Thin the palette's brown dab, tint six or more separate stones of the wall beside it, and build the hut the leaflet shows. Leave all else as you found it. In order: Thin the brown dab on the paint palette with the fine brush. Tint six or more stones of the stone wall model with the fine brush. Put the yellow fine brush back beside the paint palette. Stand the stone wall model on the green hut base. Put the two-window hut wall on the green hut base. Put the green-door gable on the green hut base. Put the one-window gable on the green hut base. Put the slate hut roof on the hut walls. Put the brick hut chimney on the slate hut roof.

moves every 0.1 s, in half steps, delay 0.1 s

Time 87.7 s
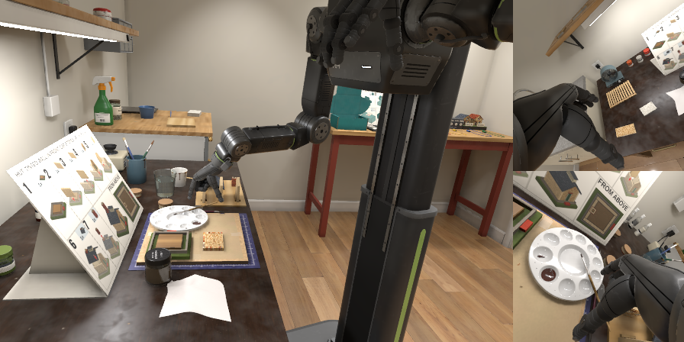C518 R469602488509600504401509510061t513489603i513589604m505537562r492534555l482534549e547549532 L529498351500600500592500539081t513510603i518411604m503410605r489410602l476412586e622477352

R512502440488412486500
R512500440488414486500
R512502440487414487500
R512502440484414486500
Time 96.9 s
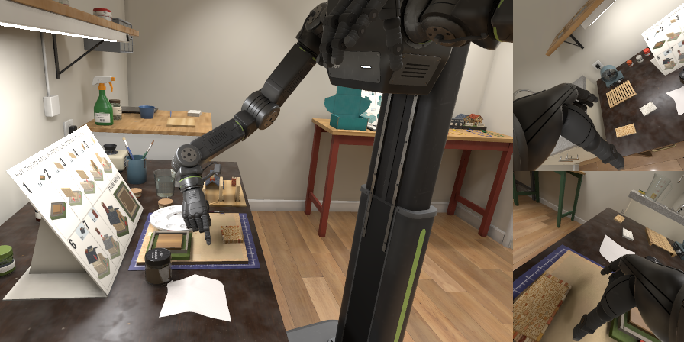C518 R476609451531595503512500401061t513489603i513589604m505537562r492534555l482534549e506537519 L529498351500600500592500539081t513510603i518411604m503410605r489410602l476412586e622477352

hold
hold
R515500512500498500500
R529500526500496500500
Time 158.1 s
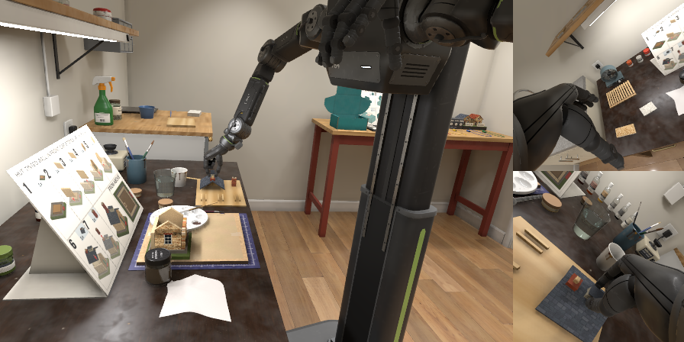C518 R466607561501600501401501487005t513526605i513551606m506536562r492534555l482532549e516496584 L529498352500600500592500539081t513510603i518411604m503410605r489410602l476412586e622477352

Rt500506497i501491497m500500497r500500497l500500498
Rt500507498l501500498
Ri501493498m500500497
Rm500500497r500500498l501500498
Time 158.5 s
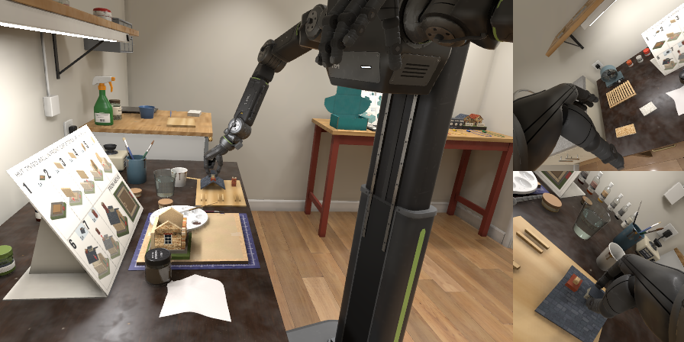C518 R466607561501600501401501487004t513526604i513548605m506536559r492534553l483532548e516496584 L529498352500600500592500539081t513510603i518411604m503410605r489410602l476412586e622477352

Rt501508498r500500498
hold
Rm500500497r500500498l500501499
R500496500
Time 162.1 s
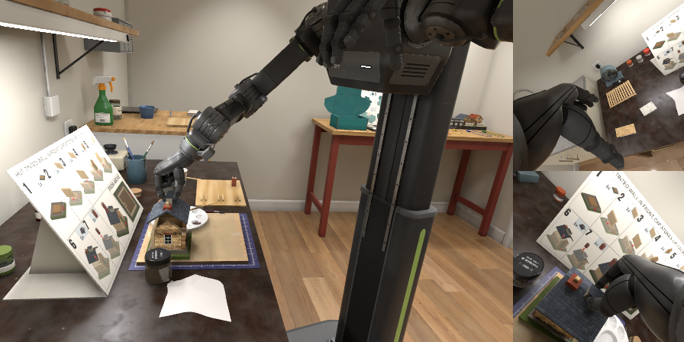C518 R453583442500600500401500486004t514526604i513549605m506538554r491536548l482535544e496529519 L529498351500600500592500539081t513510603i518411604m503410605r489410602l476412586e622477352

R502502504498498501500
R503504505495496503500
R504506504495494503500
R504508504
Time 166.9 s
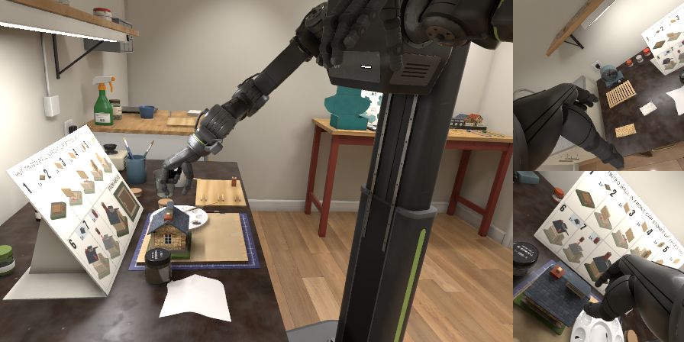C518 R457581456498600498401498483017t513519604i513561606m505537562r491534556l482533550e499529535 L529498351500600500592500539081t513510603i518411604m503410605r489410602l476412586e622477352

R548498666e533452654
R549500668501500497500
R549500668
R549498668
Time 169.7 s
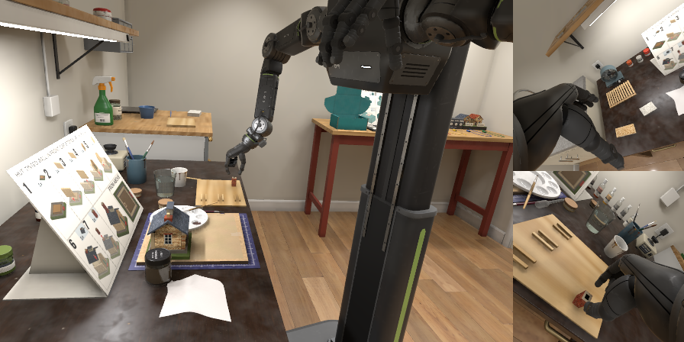C518 R486604563500600500401500485017t513519604i513561606m505537562r491534556l482533550e519490587 L529498352500600500592500539081t513510603i518411604m503410605r489410602l476412586e622477352

R502538499
R503538501
R503528501
R503516501500500500500
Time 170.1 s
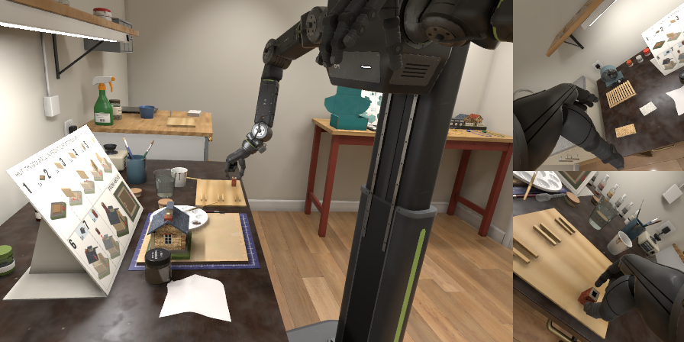C518 R486610563500600500401500485017t513519604i513561606m505537562r491534556l482533550e520494586 L529498352500600500592500539081t513510603i518411604m503410605r489410602l476412586e622477352

hold
Rt500502500i500496500
Rt500505500i500494500
Ri500494500
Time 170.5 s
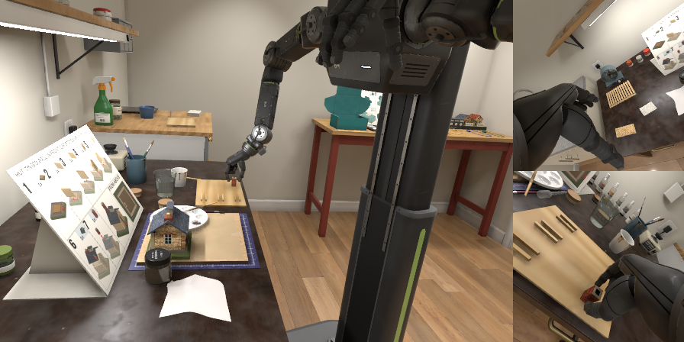C518 R486611563500600500401500485013t513521604i513558606m505537562r491534556l482533550e520496586 L529498352500600500592500539081t513510603i518411604m503410605r489410602l476412586e622477352

Rt499504500i500494500
Rt499503500i500494500
Rt500503500i501493500
Rt500504500i501493499
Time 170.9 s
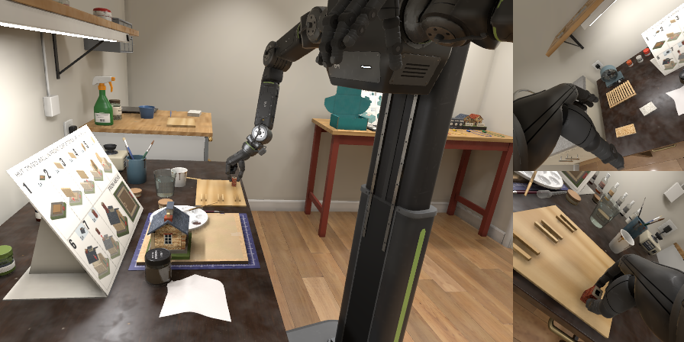C518 R486611563500600500401500485006t512525604i513551606m505537562r491534556l482533550e520496586 L529498352500600500592500539081t513510603i518411604m503410605r489410602l476412586e622477352

Rt501503499i501495498
Rt501504499m500500498r500501498l501500499
Rm500500497r500500498l501500498
Rt500504499r500500498
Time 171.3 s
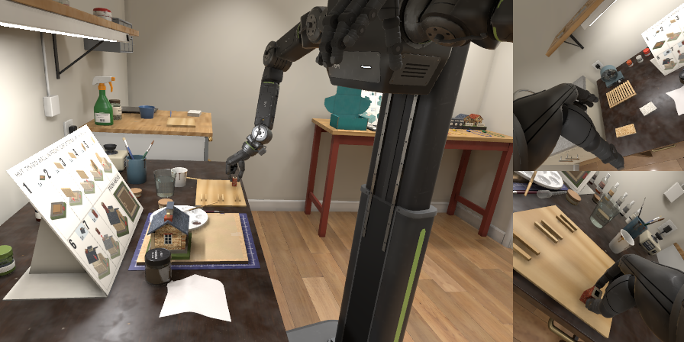C518 R486611563500600500401500485006t513524605i513550605m505537560r491534554l482533549e520496586 L529498352500600500592500539081t513510603i518411604m503410605r489410602l476412586e622477352

Rm500500498r500500498l500500498
hold
hold
R500480500
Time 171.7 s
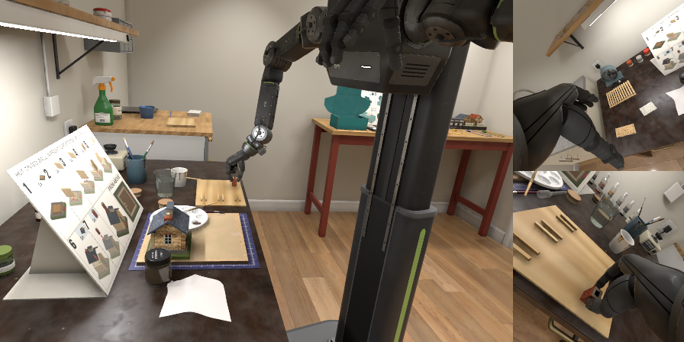C518 R486611563500600500401500485006t513525604i513550605m505537559r492534552l482533547e520496586 L529498352500600500592500539081t513510603i518411604m503410605r489410602l476412586e622477352

R500460500
R500430500
R502408499
R502392499
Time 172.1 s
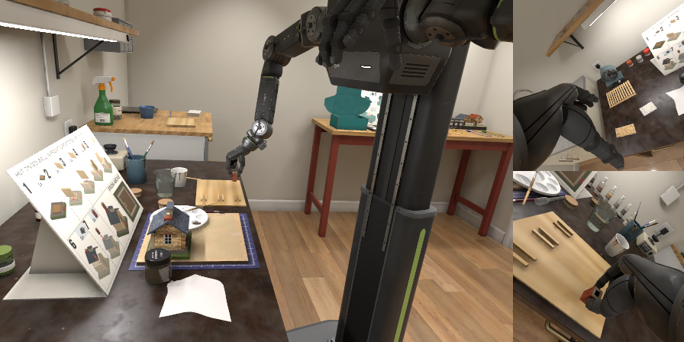C518 R486602563500600500401500486006t512525604i513550605m505537559r492534552l482533547e519488588 L529498352500600500592500539081t513510603i518411604m503410605r489410602l476412586e622477352

R501384497
R498384487
R494392470e494402496
R483420430e499446498
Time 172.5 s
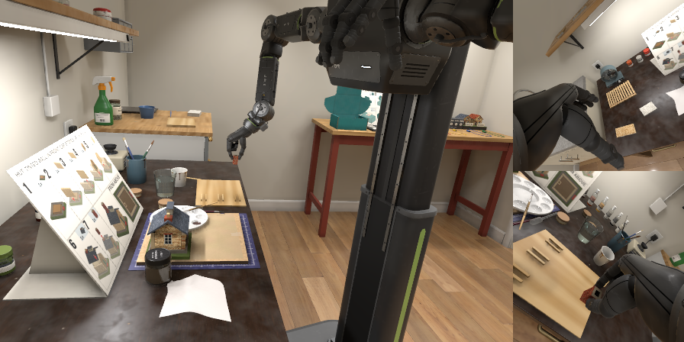C518 R486586562500600501401500486006t512525604i513550605m505537559r492534552l482533547e517475588 L529498352500600500592500539081t513510603i518411604m503410605r489410602l476412586e622477352

R474450390
R466476361
R463490346
R462496340
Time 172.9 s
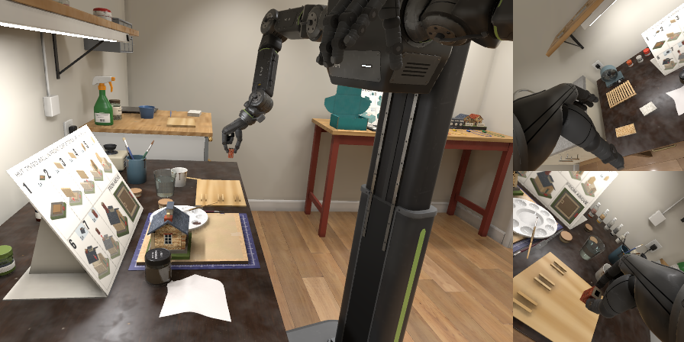C518 R481579542499600500401499486006t512525604i513550605m505537559r492534552l482533547e516474588 L529498352500600500592500539081t513510603i518411604m503410605r489410602l476412586e622477352

R461498338
R462498336
R460496336
R461496338
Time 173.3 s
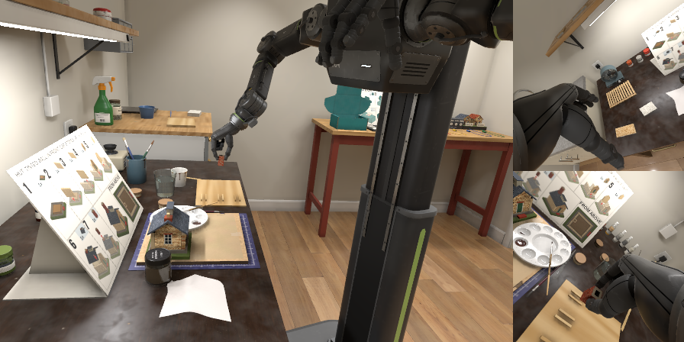C518 R474579517500600500401500486006t512525604i513550605m505537559r492534552l482533547e514496583 L529498352500600500592500539081t513510603i518411604m503410605r489410602l476412586e622477352

R461498338
R462498336498500501500e456628386
R462498336
R463496337
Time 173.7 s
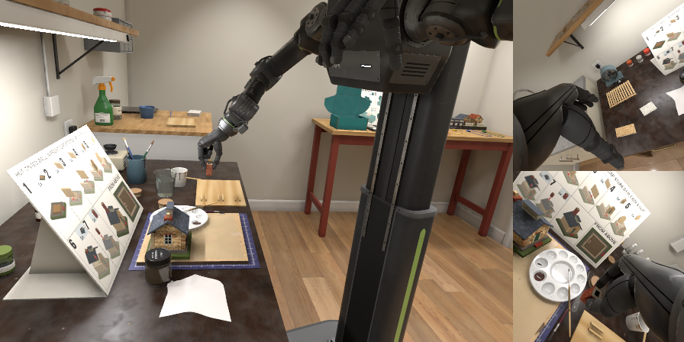C518 R468579491500600500401500486006t512525604i513550605m505537559r492534552l482533547e508517567 L529498352500600500592500539081t513510603i518411604m503410605r489410602l476412586e622477352

R461496338
R461496338
R461496338e451538341
R461496338e446514339
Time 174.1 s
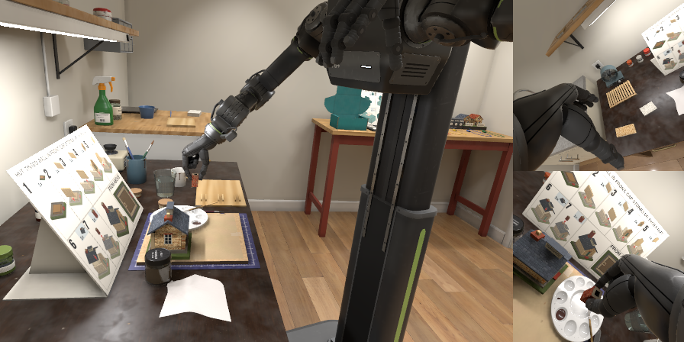C518 R462579465500600500401500486006t512525604i513550605m505537559r492534552l482533547e501529543 L529498352500600500592500539081t513510603i518411604m503410605r489410602l476412586e622477352

R460496341e452502338
R464498353499502503500e467496346
R468500370
R476510409
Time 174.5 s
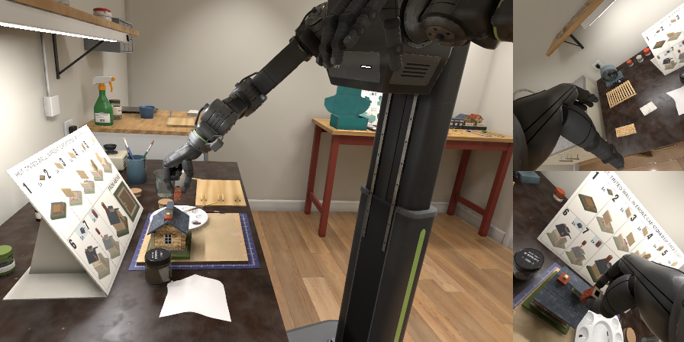C518 R456579443500600500401500486006t512525604i513550605m505537559r492534552l482533547e496529524 L529498351500600500592500539081t513510603i518411604m503410605r489410602l476412586e622477352

R487520448498500501500
R494520479
hold
hold
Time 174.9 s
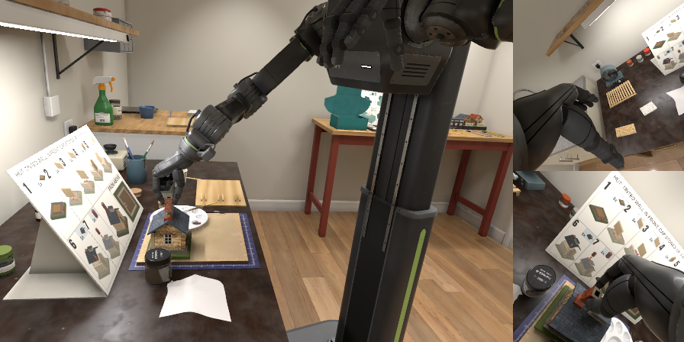C518 R454581433500600500401500486006t512525604i513550605m505537559r492534552l482533547e496528511 L529498351500600500592500539081t513510603i518411604m503410605r489410602l476412586e622477352

hold
hold
hold
R502500504502502499500
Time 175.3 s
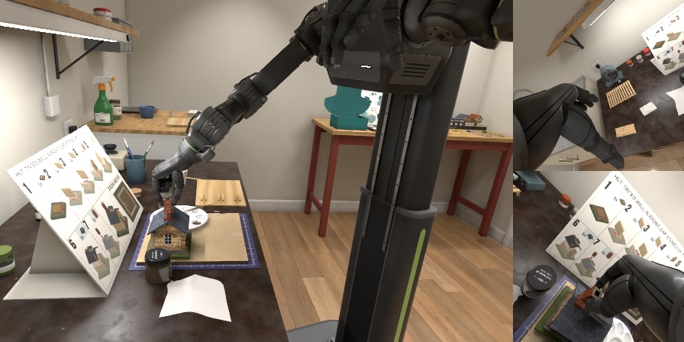C518 R454581433500600500401500486006t512525604i513550605m505537559r492534552l482533547e496529511 L529498351500600500592500539081t513510603i518411604m503410605r489410602l476412586e622477352

R501500506504506496500
R500500504504508494500
R500502504
R501506502
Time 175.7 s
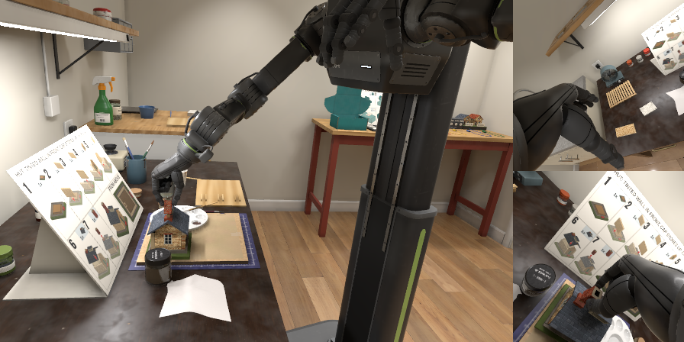C518 R454582434502600502401502490006t512525604i513550605m505537559r492534552l482533547e496528509 L529498351500600500592500539081t513510603i518411604m503410605r489410602l476412586e622477352

R501508502502502499500
R502510504
R502512504
R502512504
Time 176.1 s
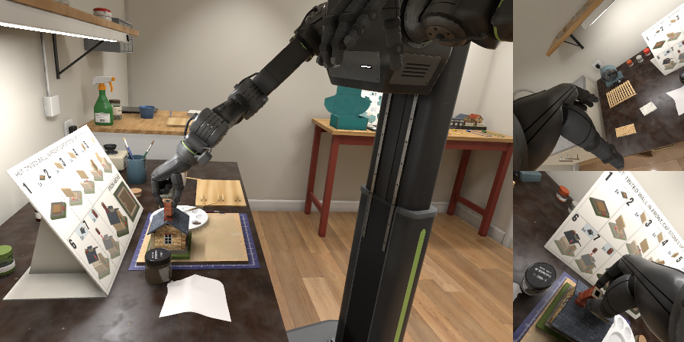C518 R454583434503600502401503490006t512525604i513550605m505537559r492534552l482533547e496529509 L529498351500600500592500539081t513510603i518411604m503410605r489410602l476412586e622477352

R501512502
R501510502
hold
R501498502
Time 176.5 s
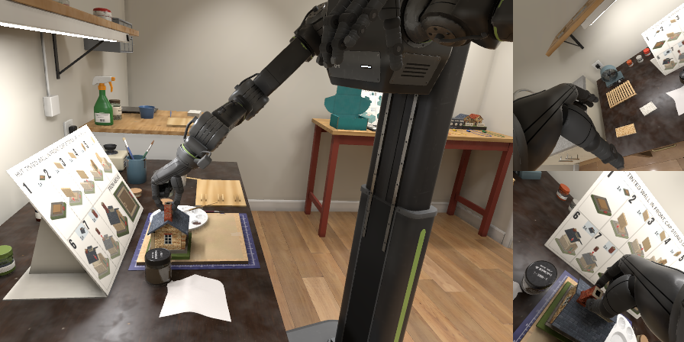C518 R454585434503600503400503490006t512525604i513550605m505537559r492534552l482533547e497529508 L529498351500600500592500539081t513510603i518411604m503410605r489410602l476412586e622477352

hold
hold
hold
R502498504
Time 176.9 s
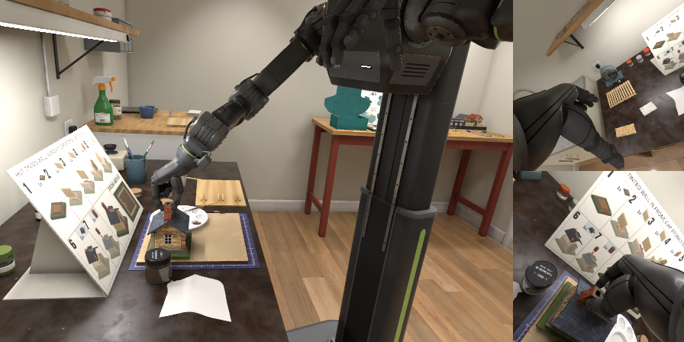C518 R454585433503600503401503490006t512524604i513550605m505537559r492534552l482533547e497529508 L529498351500600500592500539081t513510603i518411604m503410605r489410602l476412586e622477352

hold
Rt501504499i500497499r500501499
Rt501502500i500499500
Rt500499500i501500500r500499500
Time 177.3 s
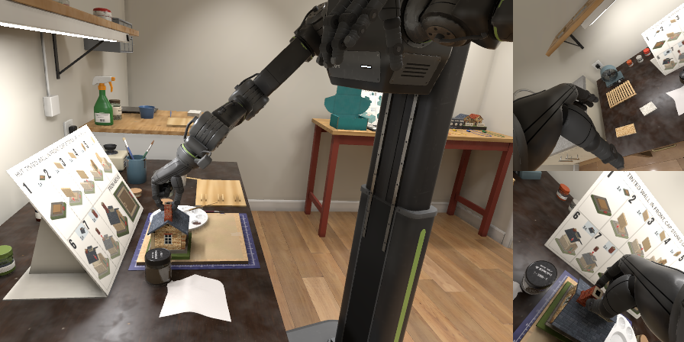C518 R454585434503600503400503490006t513525604i513550605m505537559r492534552l482533547e497529508 L529498351500600500592500539081t513510603i518411604m503410605r489410602l476412586e622477352

Ri500501500r500499501
Rt500498500i500502500
Rt500498500i499503500
Rt500497500i500504500
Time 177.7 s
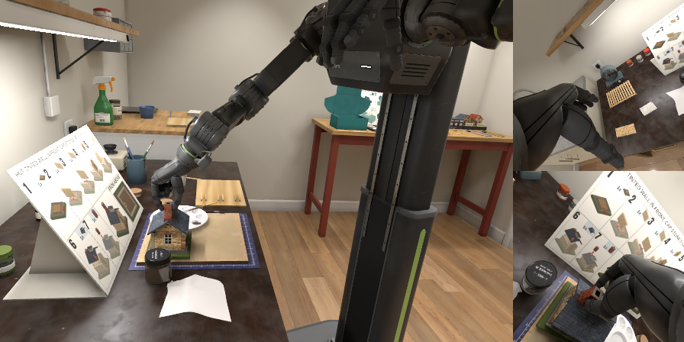C518 R454585434503600503401503490009t513522605i513552605m505537559r492534552l482533547e497529508 L529498351500600500592500539081t513510603i518411604m503410605r489410602l476412586e622477352

Rt500495500i500508500m500500502r500500501l500500501
Rt500497500i499507500r500500502
Rl500500501
Rm500500502r500500502l500500501
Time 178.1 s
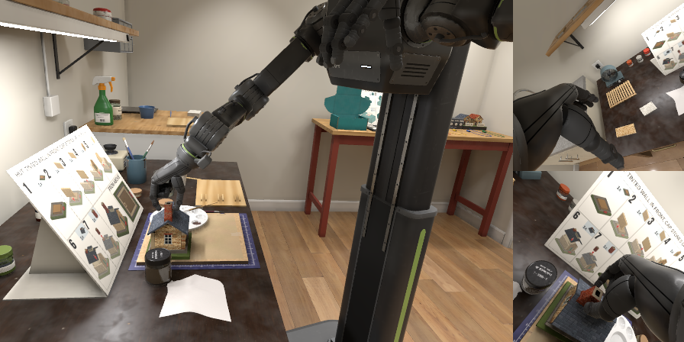C518 R454585434503600503401503490017t512519605i513559605m505537560r492533554l482533548e497529508 L529498351500600500592500539081t513510603i518411604m503410605r489410602l476412586e622477352

R501490502l500500501
R501474502l500500501
R503450501l501500501e462464510
R507430501497498499500e417408513
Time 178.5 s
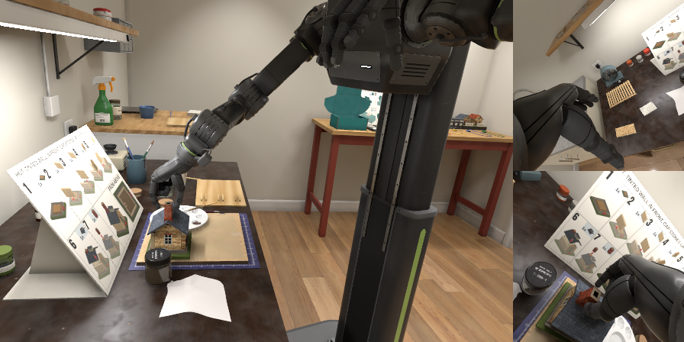C518 R454582433503600502400503490017t512518605i512560605m505537562r492533555l482533549e495528509 L529498351500600500592500539081t513510603i518411604m503410605r489410602l476412586e622477352

R529426508t500494500i500506500e392360512
R562438525t500489500i500511500e393334505
R592458541t500486500i500514500e413334492
R612472553e437344473
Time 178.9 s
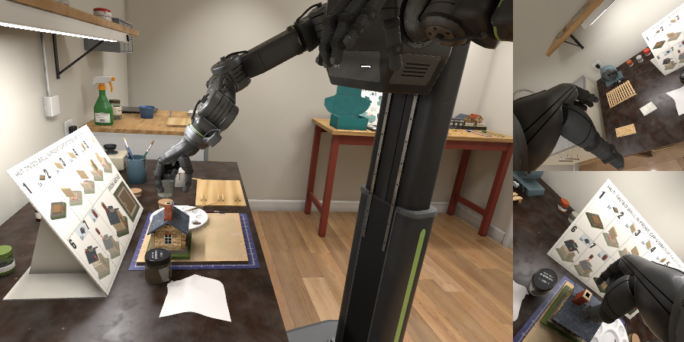C518 R462571434501600500401501488032t512509605i512571606m505537562r492533555l482533550e479506510 L529498351500600500592500539081t513510603i518411604m503410605r489410602l476412586e622477352

R616478553504504496500e460362455
R611482552e478384444
R593486543e491406442
R571488534e499430449
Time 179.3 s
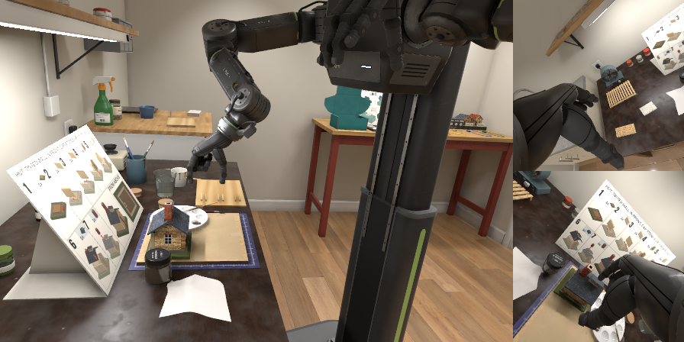C518 R479568441502600501401502490040t512503605i512575605m505537562r492533555l482533550e474487503 L530498351500600500592500539081t513510603i518411604m503410605r489410602l476412586e622477352

R546492524e502452463
Re503476479
hold
hold
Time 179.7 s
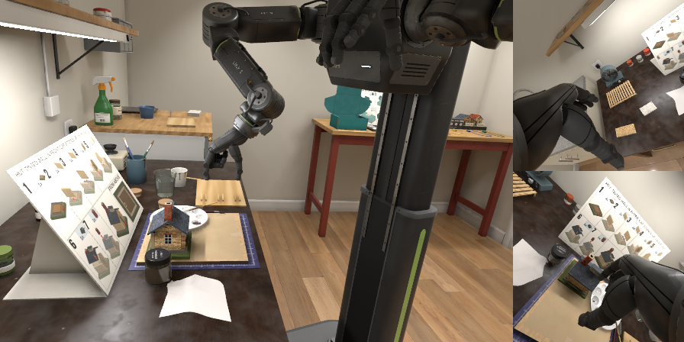C518 R485567444503600502401503490040t512503605i512575605m505537562r492533555l482533550e474481499 L529498351500600500592500539081t513510603i518411604m503410605r489410602l476412586e622477352

hold
hold
R502498504501500502500
hold
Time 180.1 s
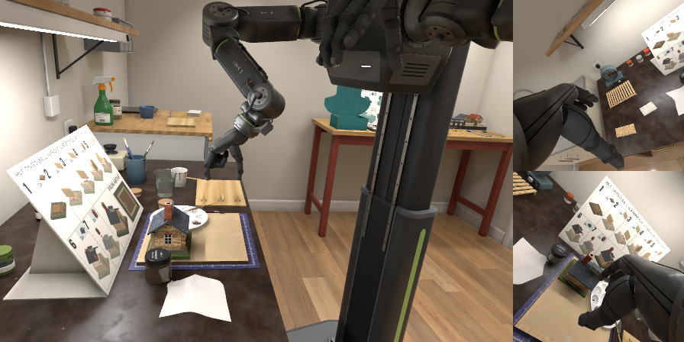C518 R485567444503600502401503490040t512503605i512575605m505537562r492533555l482533550e474481499 L529498351500600500592500539081t513510603i518411604m503410605r489410602l476412586e622477352

hold
hold
hold
hold
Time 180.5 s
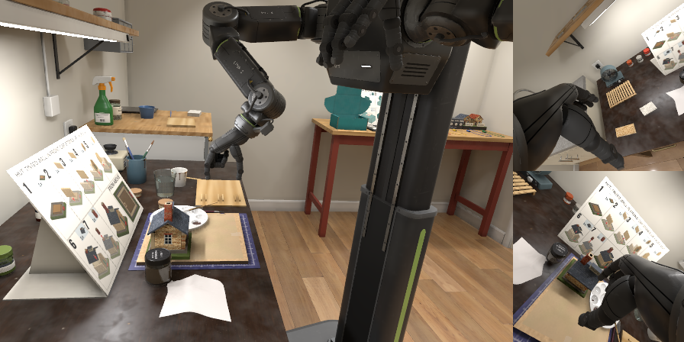C518 R485567444503600502401503490040t512503605i512575605m505537562r492533555l482533550e474481499 L529498351500600500592500539081t513510603i518411604m503410605r489410602l476412586e622477352

hold
hold
hold
hold
